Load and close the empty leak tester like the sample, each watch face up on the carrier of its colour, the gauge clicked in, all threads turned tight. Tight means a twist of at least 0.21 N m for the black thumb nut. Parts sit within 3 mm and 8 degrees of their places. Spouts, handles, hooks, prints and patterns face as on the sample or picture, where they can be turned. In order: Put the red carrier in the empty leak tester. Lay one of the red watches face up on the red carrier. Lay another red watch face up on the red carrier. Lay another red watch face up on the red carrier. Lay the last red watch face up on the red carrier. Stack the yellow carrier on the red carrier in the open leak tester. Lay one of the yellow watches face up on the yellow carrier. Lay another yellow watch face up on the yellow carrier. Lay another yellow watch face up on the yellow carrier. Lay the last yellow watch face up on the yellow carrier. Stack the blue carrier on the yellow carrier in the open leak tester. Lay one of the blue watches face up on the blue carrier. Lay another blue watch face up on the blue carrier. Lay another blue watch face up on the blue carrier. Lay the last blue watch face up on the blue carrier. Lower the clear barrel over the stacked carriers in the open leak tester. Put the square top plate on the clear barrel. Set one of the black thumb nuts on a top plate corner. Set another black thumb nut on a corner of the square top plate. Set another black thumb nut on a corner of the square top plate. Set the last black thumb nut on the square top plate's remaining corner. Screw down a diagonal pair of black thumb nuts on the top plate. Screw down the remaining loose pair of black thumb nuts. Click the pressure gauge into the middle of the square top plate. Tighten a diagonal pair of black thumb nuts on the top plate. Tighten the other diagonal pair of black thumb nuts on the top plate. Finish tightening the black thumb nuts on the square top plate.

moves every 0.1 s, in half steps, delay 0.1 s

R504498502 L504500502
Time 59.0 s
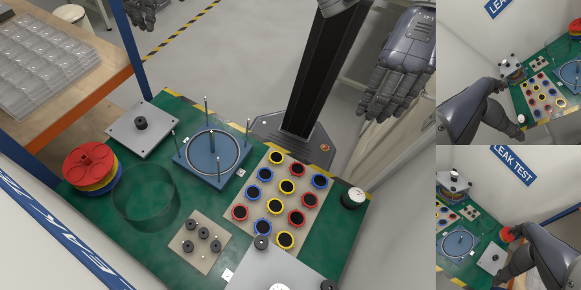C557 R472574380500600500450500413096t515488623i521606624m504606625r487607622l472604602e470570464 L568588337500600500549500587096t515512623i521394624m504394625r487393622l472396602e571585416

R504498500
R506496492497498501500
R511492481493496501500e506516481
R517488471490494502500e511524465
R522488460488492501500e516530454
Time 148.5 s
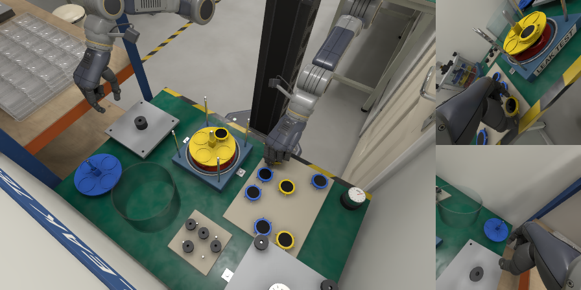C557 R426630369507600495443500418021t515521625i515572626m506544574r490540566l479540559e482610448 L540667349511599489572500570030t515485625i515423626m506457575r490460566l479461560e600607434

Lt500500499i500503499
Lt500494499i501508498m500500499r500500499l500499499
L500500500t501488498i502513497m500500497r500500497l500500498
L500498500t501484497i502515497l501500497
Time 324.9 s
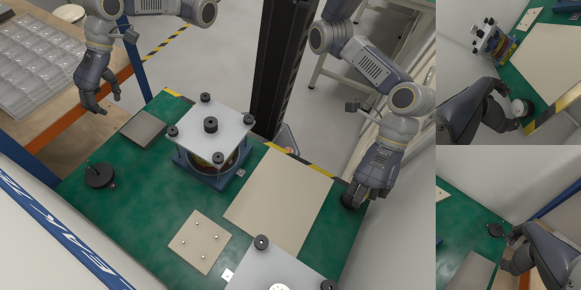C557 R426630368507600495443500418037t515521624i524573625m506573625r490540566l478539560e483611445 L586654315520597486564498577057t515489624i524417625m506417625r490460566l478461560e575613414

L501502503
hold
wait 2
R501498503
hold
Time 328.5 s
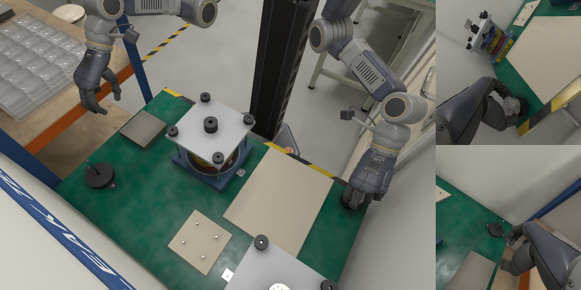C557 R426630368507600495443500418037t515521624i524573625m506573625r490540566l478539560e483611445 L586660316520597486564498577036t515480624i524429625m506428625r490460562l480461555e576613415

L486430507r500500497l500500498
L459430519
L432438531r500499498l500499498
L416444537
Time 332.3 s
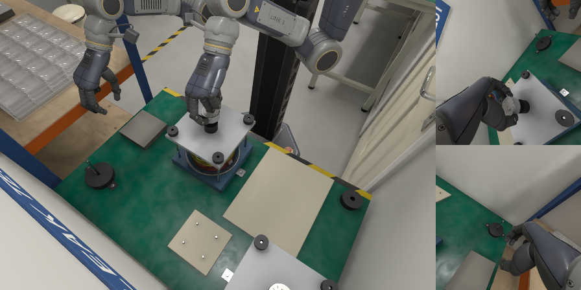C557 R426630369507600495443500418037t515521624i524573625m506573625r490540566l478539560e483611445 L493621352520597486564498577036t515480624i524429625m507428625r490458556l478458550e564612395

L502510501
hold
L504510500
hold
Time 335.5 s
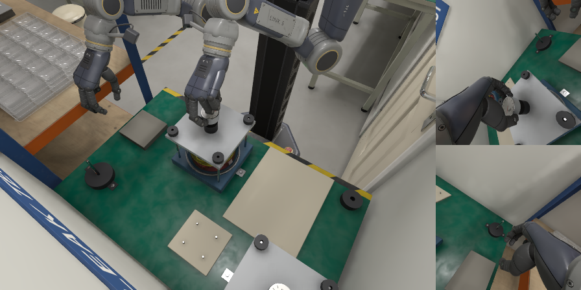C557 R426630369507600495443500418037t515521624i524573625m506573625r490540566l478539560e483611445 L492621352520597486564498577036t516481624i524429625m507429625r490457556l478458550e563612395

L502506501
hold
hold
L501504503
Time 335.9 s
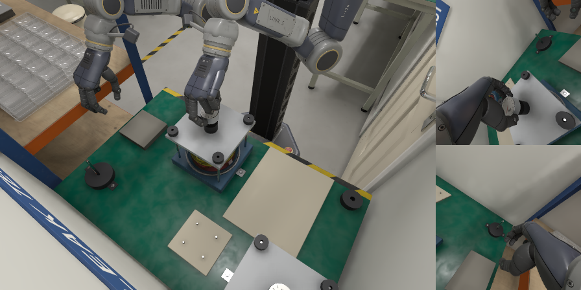C557 R426630369507600495443500418037t515521624i524573625m506573625r490540566l478539560e483611445 L492621352520597486564499577036t516481624i524429625m506429625r490457556l478458550e563612395

L502502505
hold
L502500505
L503500508
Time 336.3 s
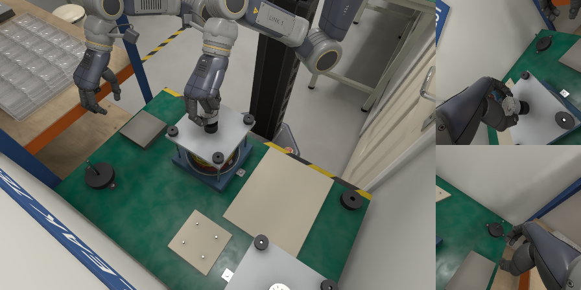C557 R426630369507600495443500418037t515521624i524573625m506573625r490540566l478539560e483611445 L492621352520597486564498577036t516481624i524429625m506429625r490457556l478458550e563612395

hold
L505496504
L503498503
L502504501t500481496m499508498
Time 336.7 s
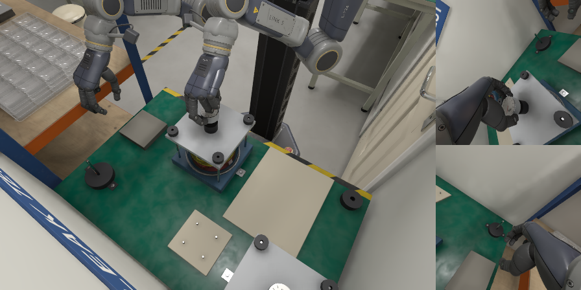C557 R426630369507600495443500418037t515521624i524573625m506573625r490540566l478539560e483611445 L492621352520597486564498577036t516481624i524429625m506429625r490457556l478458550e563612395

L502506501
L502508501
hold
L504506500
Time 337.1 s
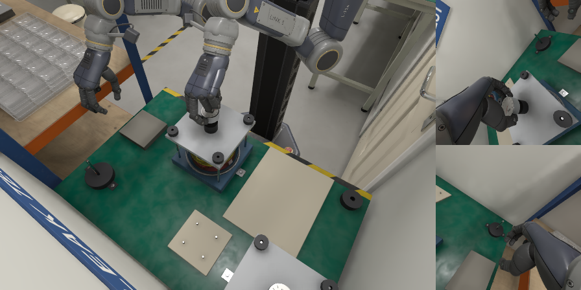C557 R426630369507600495443500418037t515521624i524573625m506573625r490540566l478539560e483611445 L492622353519597486564499577036t514480624i524429625m506429625r490457556l478458550e564612395

L505504502
hold
L504506502
Lt503482497
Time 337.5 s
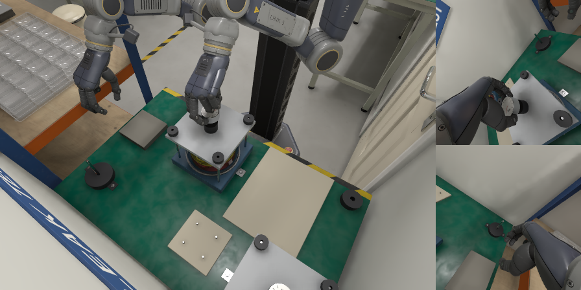C557 R426630369507600495443500418037t515521624i524573625m506573625r490540566l478539560e483611445 L492621353519597486564499577036t514480624i524429625m506428625r490457556l478458550e564612395

L504506502
hold
L506504501
L509502500
hold
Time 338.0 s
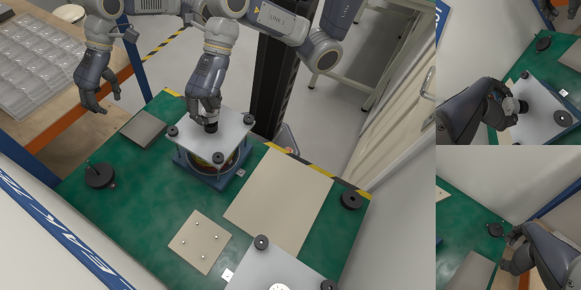C557 R426630369507600495443500418037t515521624i524573625m506573625r490540566l478539560e483611445 L493621353519597486564499577036t515480624i524429625m506428625r490457556l478458550e564612395

L507502499
L510502498
L507500499
L505498498
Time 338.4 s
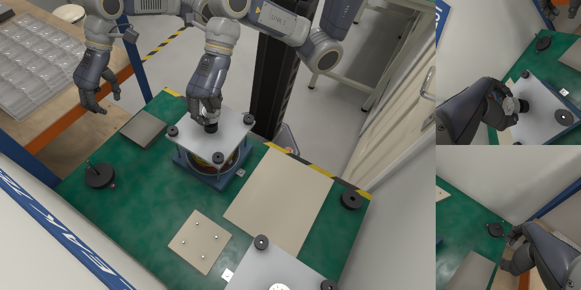C557 R426630369507600495443500418037t515521624i524573625m506573625r490540566l478539560e483611445 L493621352519597486564499577036t516480624i524429625m506428626r490457556l478458550e564612396

L504502495
L502504496
L502504501
L499504502
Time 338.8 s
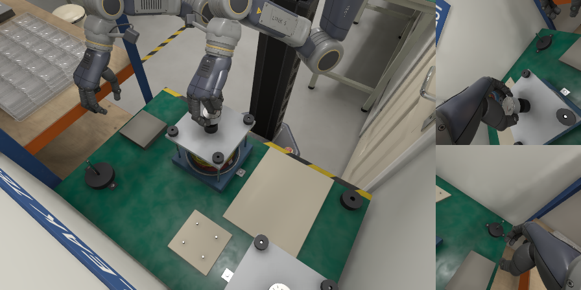C557 R426630369507600495443500418037t515521624i524573625m506573625r490540566l478539560e483611445 L494621352520597486564498577036t516480625i524429625m506429626r490457556l478458550e564612395

Lt500482496m501509497
L498500499
L499502497
L498500499
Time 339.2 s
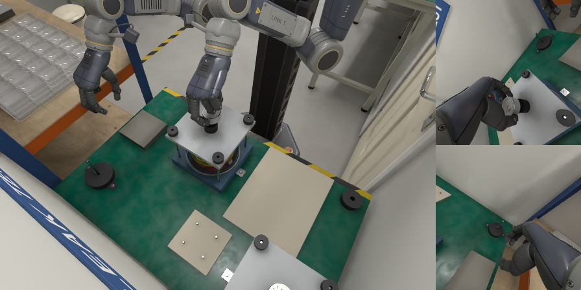C557 R426630369507600495443500418037t515521624i524573625m506573625r490540566l478539560e483611445 L493621352520597486564498577036t515481624i524429625m506429625r490457556l478458550e564612395

L498498499
hold
hold
L500498500
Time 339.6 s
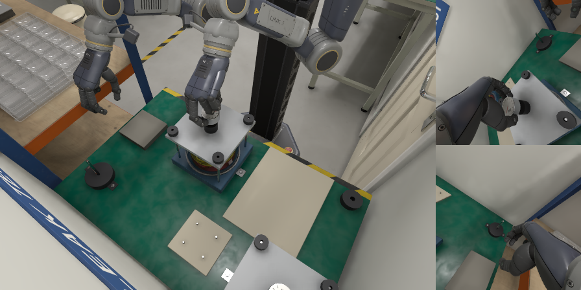C557 R426630369507600495443500418037t515521624i524573625m506573625r490540566l478539560e483611445 L492621351520597486564498577036t514481624i524430625m507429625r490457556l478458550e563612395

L499500502
L501502503
L502506501
L502506501
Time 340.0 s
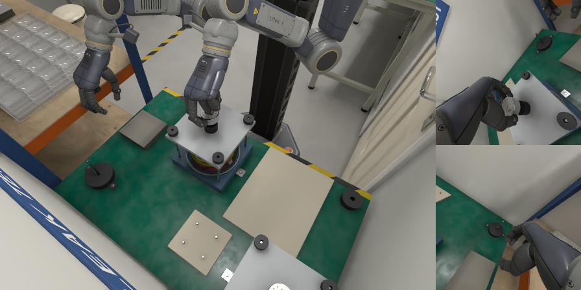C557 R426630369507600495443500418037t515521624i524573625m506573625r490540566l478539560e483611445 L492621351520597486564498577036t514481624i524430625m507429625r490457556l478458550e563612395

L503506503
Lt503481496m499508498
L504506502
hold
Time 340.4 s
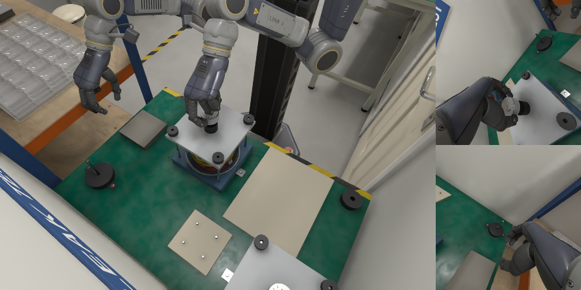C557 R426630369507600495443500418037t515521624i524573625m506573625r490540566l478539560e483611445 L492621351520597486564499577036t514481624i524430625m506429625r490457556l478458550e563612395

hold
hold
L503506503
L501504503
hold
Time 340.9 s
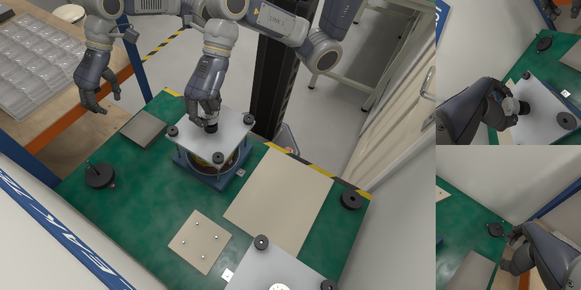C557 R426630369507600495443500418037t515521624i524573625m506573625r490540566l478539560e483611445 L492621351519597486564499577036t514481624i524430625m506429625r490457556l478458550e563612395

hold
hold
L504506502
hold
L500504504
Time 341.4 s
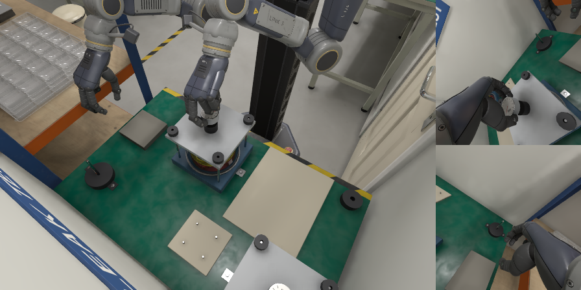C557 R426630369507600495443500418037t515521624i524573625m506573625r490540566l478539560e483611445 L492621351520597486564499577036t514481624i524430625m506429625r490457556l478458550e563612395

L502502505
L503504503
hold
L503506503
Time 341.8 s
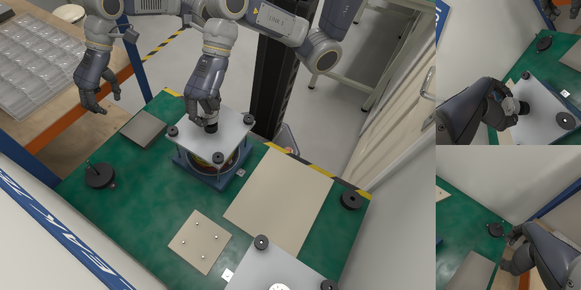C557 R426630369507600495443500418037t515521624i524573625m506573625r490540566l478539560e483611445 L492621351520597486564499577036t515481624i524430625m506429625r490457556l478458550e563612395

L504508502
L503508503
L501504507
L503504503
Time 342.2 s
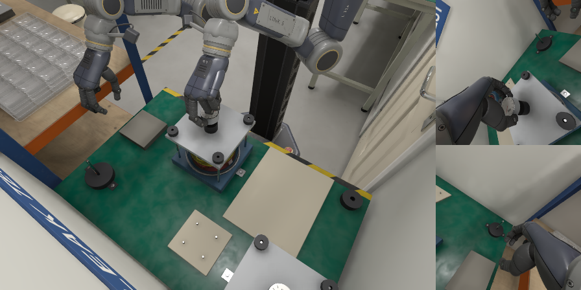C557 R426630369507600495443500418037t515521624i524573625m506573625r490540566l478539560e483611445 L492621352519597485564499577036t515481624i524430625m506429625r490457556l478458550e563612395

hold
L502506501
L502506501
hold
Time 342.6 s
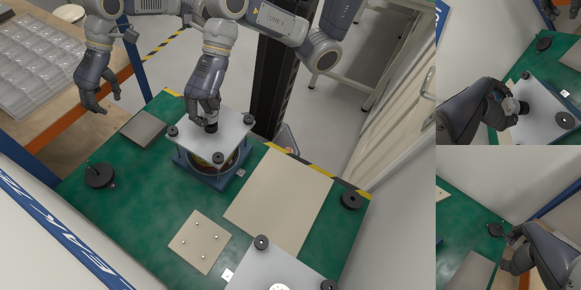C557 R426630369507600495443500418037t515521624i524573625m506573625r490540566l478539560e483611445 L492622352520597486564499577036t515481624i524430625m506429625r490457556l478458550e563612395

L503506503
L501504507
hold
L504502506
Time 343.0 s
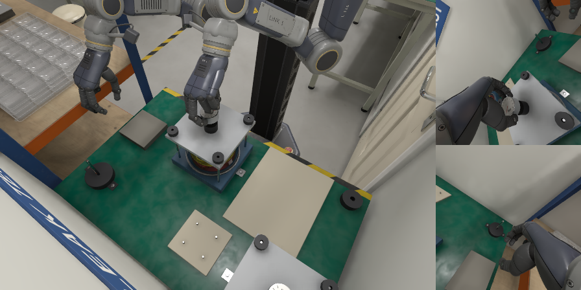C557 R426630369507600495443500418037t515521624i524573625m506573625r490540566l478539560e483611445 L492622352520597486564499577036t515481624i524430625m506429625r490457556l478458550e563612395

L505494504
L503496503499502502500
L501502503
L501506503497502503500
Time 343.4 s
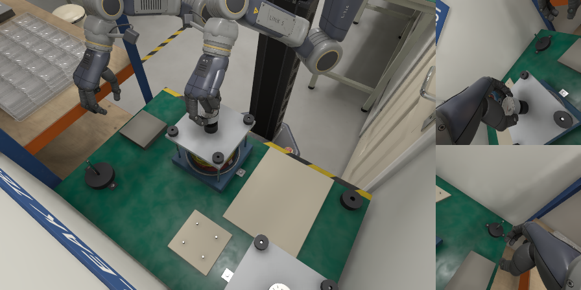C557 R426630368507600495443500418037t515521624i524573625m506573625r490540566l478539560e483611445 L492622352519597486564499577036t515480624i524429625m506429625r490457556l478458550e564612395

L501508503
L502508501497500503500
L502508501
L501506503497500501500
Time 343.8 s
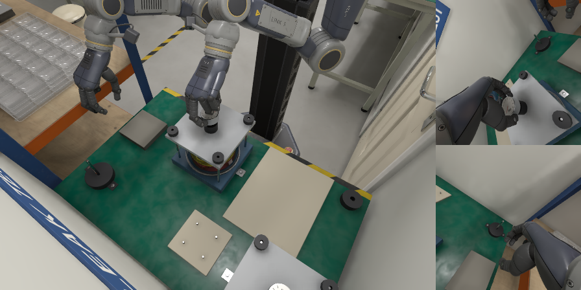C557 R426630369507600495443500418037t515521624i524573625m506573625r490540566l478539560e483611445 L492624352518597483565501576036t515480624i524429625m506429626r490457556l478458550e566613397

L501506503497502501500
L502508501
L502508501
L502508501500500500500
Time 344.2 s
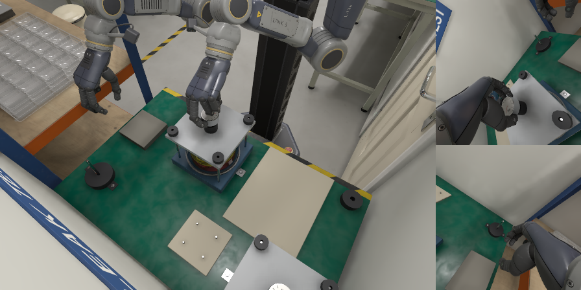C557 R426630369507600495443500418037t515521624i524573625m506573625r490540566l478539560e483611445 L492624352517597481565503576036t514480624i524429625m506428626r490457556l478458550e567613397

hold
L502506501
hold
Lt505482497i498510498
L502498501
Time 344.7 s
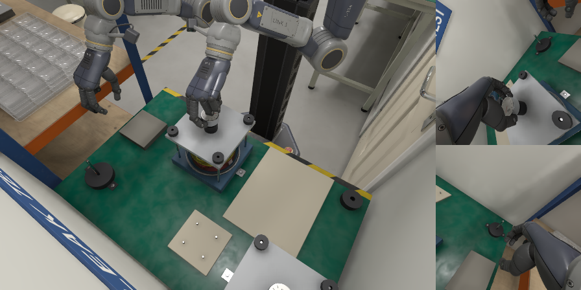C557 R426630369507600495443500418037t515521624i524573625m506573625r490540566l478539560e483611445 L492624352516597481565504576036t514480624i524430625m506428626r490457556l478458550e567613398

hold
hold
hold
hold
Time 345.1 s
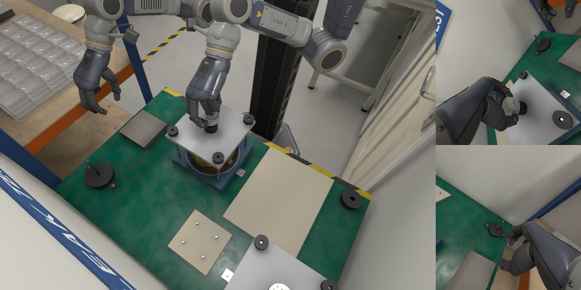C557 R426630369507600495443500418037t515521624i524573625m506573625r490540566l478539560e483611445 L492624352517597482565503576036t516481624i523429626m506429626r490457556l478458550e567613397

L500500500503498499500t502477494i499512497m501510496l500500501
L500498500506498496500t503463487i498519494m500517493
L500498500506498496500t505456482i498523492m500521491
L499498502503498497500t505456482
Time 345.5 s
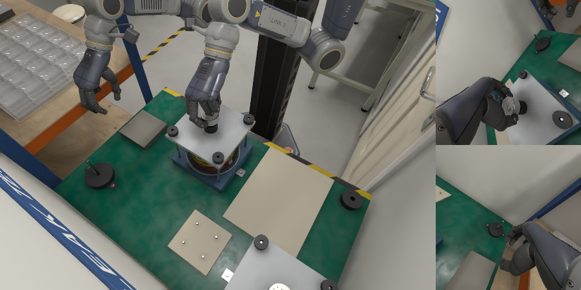C557 R426630369507600495443500418037t515521624i524573625m506573625r490540566l478539560e483611445 L492624352519597485564500576035t516480624i523430625m506429625r490457556l478458551e566613396

hold
hold
hold
L501504503
L501510503500502500500
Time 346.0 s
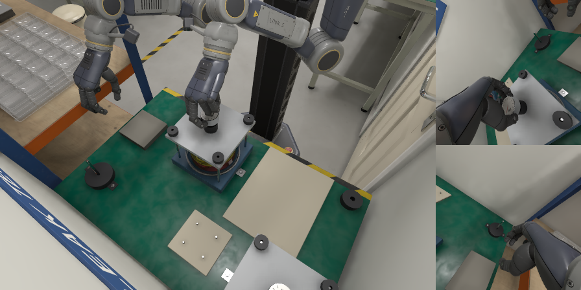C557 R426630369507600495443500418037t515521624i524573625m506573625r490540566l478539560e483611445 L492624352520597486564498577035t515480624i524430625m507429625r490457556l478458551e564612396

L501514503
L501518503
L501524503
L501530503
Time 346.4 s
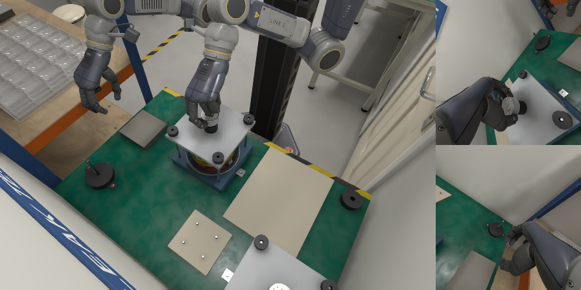C557 R426630369507600495443500418037t515521624i524573625m506573625r490540566l478539560e483611445 L492624352519597485564499577035t514480624i524431625m507429625r490457556l478458551e565613396

L501534503
L504536502
L504534502
Lt508454482i497519494
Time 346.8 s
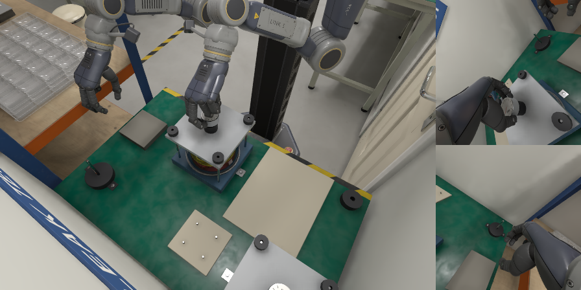C557 R426630369507600495443500418037t515521624i524573625m506573625r490540566l478539560e483611445 L492625352518597484564500577035t512481624i524432624m507430624r490457556l478458551e566613396

hold
hold
L504524502
L504514502
L504508502
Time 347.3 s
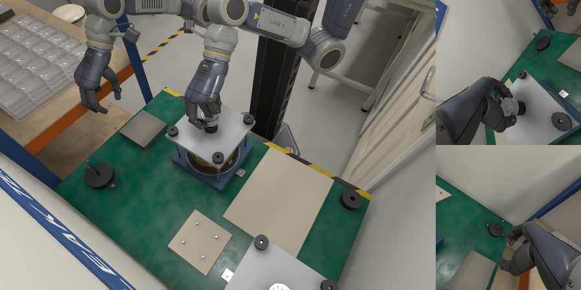C557 R426630369507600495443500418037t515521624i524573625m506573625r490540566l478539560e483611445 L492625352518597485564500577035t511481624i523432624m507430624r490457556l478458551e565613396

L504500502
L503498503
L503496503
hold
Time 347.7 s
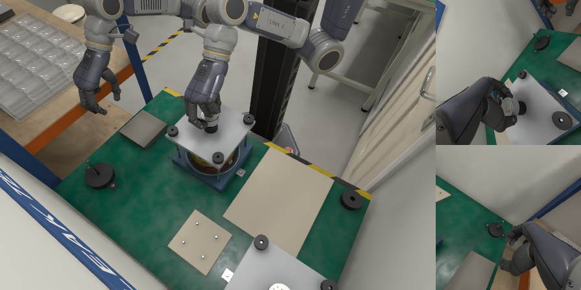C557 R426630368507600495443500418037t515521624i524573625m506574625r490540566l478539560e483611445 L492625352519597486564499576035t512481624i523432624m507430624r490457556l478458551e565613396

hold
Rt500499500i500501500 Lt505465489i498516496m499516495
Lt501488498i499506499m500506499
Lt500501500i500499500m500499500
Lt500502500i500498500m500498500
Lt500503500i500497500m500497500
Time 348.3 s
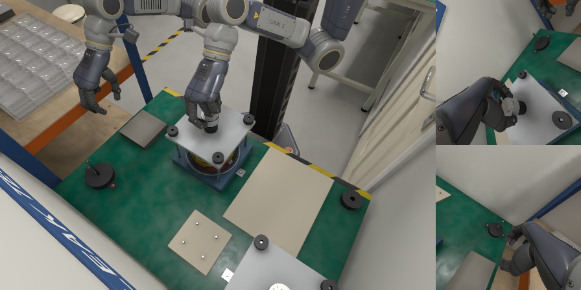C557 R426630369507600495443500418038t515520624i524574625m506574625r490540566l478539560e483611445 L492624352519597485565499576038t512482624i523430625m507429625r490457556l478458551e565613396

Lt500504500i500497500m500497500
Lt502507500i500490500m500491500r500502503l501502502
Lt502504500i500492500m500493500r500501503l500501502
Lt502501500i500495500m500497500r500502506l501502505
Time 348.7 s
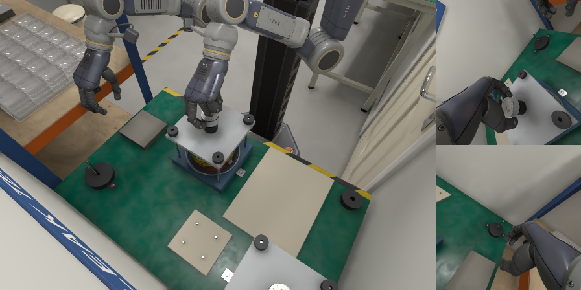C557 R426630369507600495443500418038t515520624i524574625m506574625r490540566l478539560e483611445 L492624352519597486564498576048t512487624i524425625m507423625r490457557l478459552e565613396

Lt502498500r500500504l500500504
Lr500500504l500500502
R502492501500492500500 L502498501r500500502l500500502
R504486502499484502500 L502496501r500500502
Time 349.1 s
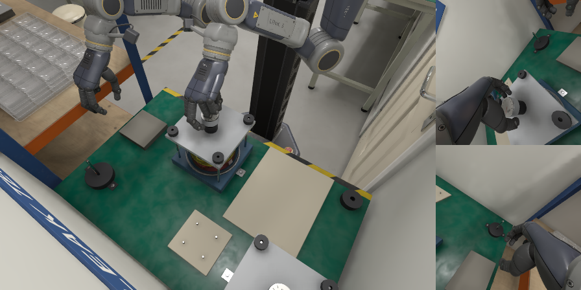C557 R426630369507600495443500418038t515520624i524574625m506573625r490540566l478539560e483611445 L492624352520597486564498576052t515487624i524420625m507420625r490459563l478460556e565613396

R512484503497476501500
R524484504497468501500 L502494501r500501501l500500502
R543488506497466501500 L504484502501496503500r500501501
R560496509498466504500 L503474497499490506500l501500501
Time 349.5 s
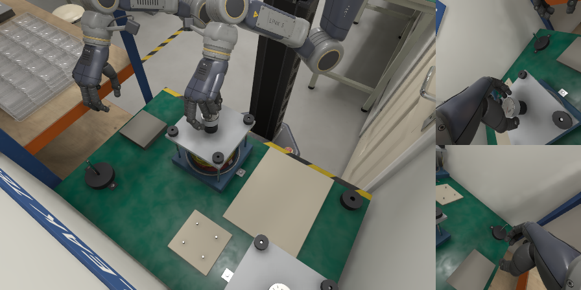C557 R428627369507600495458499409038t515520624i524574625m506574625r490540566l478539560e482611444 L492624352520597486564498576052t515487624i524420625m507420625r490459565l478460558e564612396

R567500508498466504500 L508468477500482511500r500500501
R568500508497464501500 L515468456501474513500
R567498508497464501500 L518478445502470514500
R565498507497466501500 L516494439502468516500
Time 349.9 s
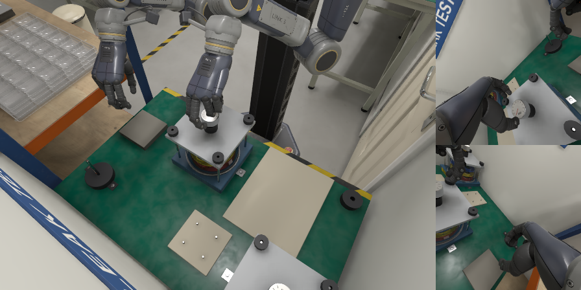C557 R442627371506600496484497401038t515520624i524574625m506574625r490540567l478539560e485612450 L493617347514598488554502584052t515487624i524420625m507420625r490460566l479460559e562612394

R564500509499466502500 L517518437502468516500
R564500509499466502500 L518540440500470515500
R566500509497466501500 L516552448501472513500
R564498509497466501500 L514554458501474513500
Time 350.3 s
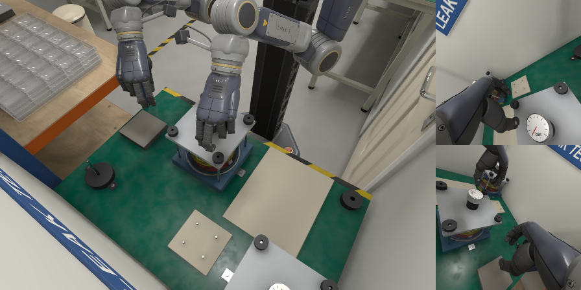C557 R455627372506600496510495401038t515520624i524574625m506574625r490540567l478539560e487613454 L496621334505600492532506595052t515487624i524420625m507420625r490460566l479460559e563612393

R562498508497466501500 L509548475500482509500
R563500506497466501500 L503538493499490506500
R562500508499466502500 L502522501
R563500510499466502500 L501510503499498502500
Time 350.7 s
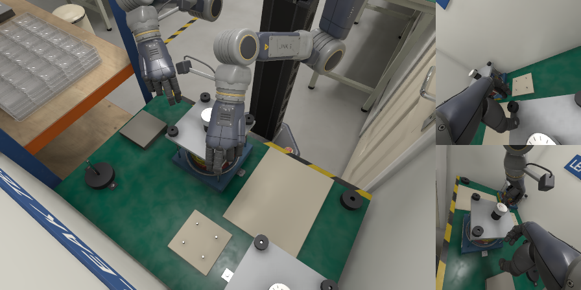C557 R469627373506600495535493407038t515520624i524574625m506574625r490540566l478539560e488614457 L498631328499600493518507598052t515487624i524420625m507420625r490460566l479460559e565613395

R564498509497466501500 L501502503
R560500507497466501500
R554504506499466502500
R546512505499466502500
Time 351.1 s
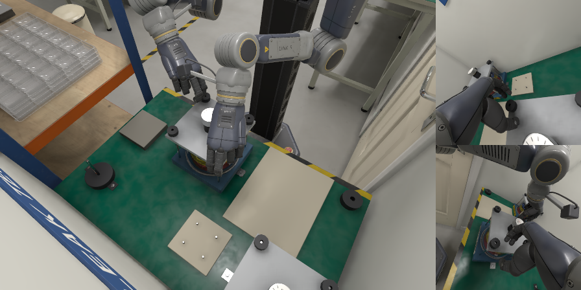C557 R483627375505600495558493419038t515520624i524574625m506574625r490540567l478539560e488614458 L498633328498600493517507598052t515487624i524420625m507420625r490460566l479460559e566613396

R529522504498472499500
R512530503498478499500
R502522501500486500500
R500510500500494500500 Lt501499500
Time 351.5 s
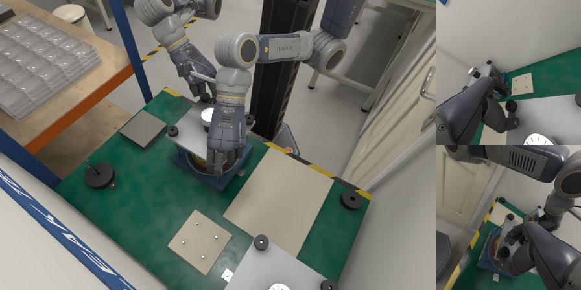C557 R489631376506600496575493434038t515520624i524574625m506574625r490540567l478539560e488614458 L498633328498600493517507598052t515487624i524420625m507420625r490460566l479460559e566613396

hold
hold
hold
hold
hold
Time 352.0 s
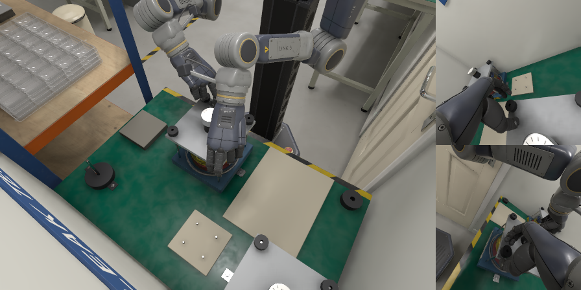C557 R489633376506600496576493436038t515520624i524574625m506574625r490540567l478539560e488614458 L498633328498600493517507598052t515487624i524420625m507420625r490460566l479460559e566613396

Rt500503500i500497500m500497500 Lt501495500i500504500m500504500
Rt500504500i500496500m500496500 Li500505500m500505500
Ri500496500 Li500505500m500505500
Rt500503500i500496500m500496500 Lt500495500i500504500m500505500
Rt500503500i500496500m500496500 Li500504500m500505500
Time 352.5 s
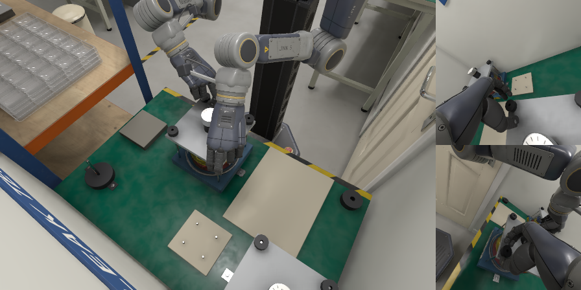C557 R489633376506600496576493436030t515524624i524570625m506570625r490540567l478539560e488614458 L498633328498600493517507598044t515484624i524425625m507425625r490460566l479460559e566613396

Ri500496500m500496500 Lt500496500i500504500m500505500
Rt500503500i500496500m500496500 Lt500495500i500504500m500505500
Rt500498500i500496500m500496500 Li500504500m500505500
Ri500496500m500496500 Lt500495500i500504500m500505500
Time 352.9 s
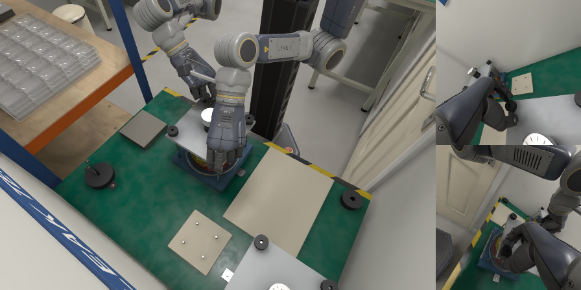C557 R489633376506600496576493436024t515526624i524565625m506565625r490540567l478539560e488614458 L498633328498600493517507598035t515481624i523430625m507432625r490460566l479460559e566613396

Ri500496500m500501500 Lt500495500i500504500m500505500
Ri500496500 Lt500495500i500504500m500505500
Rt500505499i500499499m500498499r500500499l501500499 Lt500494500i500504500m500506500
Rt501511498i499497498m500494498r500500497l501500497 Lt500494499i500504500m500500499
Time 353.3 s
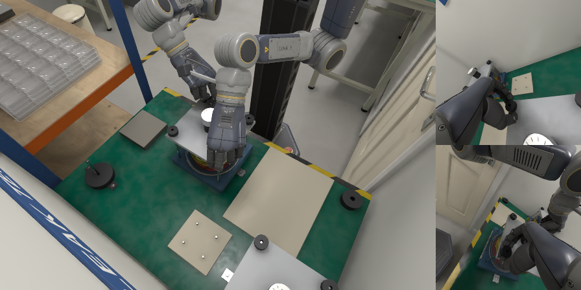C557 R489633376506600496576493436024t515524624i524562626m506565625r490540566l478539560e488614457 L498633328498600493517507598026t515477625i524435625m507437626r490460566l479460559e566613396

Rt501509499i499497499m500495499 Lt500494500i500504500
Rt500508499i499496499m500496499r500500497l501500497 Lt500498500i500500499m499503499
Rt500510498i499494499m500494499r500500497l501500497 Lt501491498i499503499m499508498r500500499l500500499
Rt501512497i499493498m500493498r500500497 Lt502484496i499507498m499511497r500500497l500500497
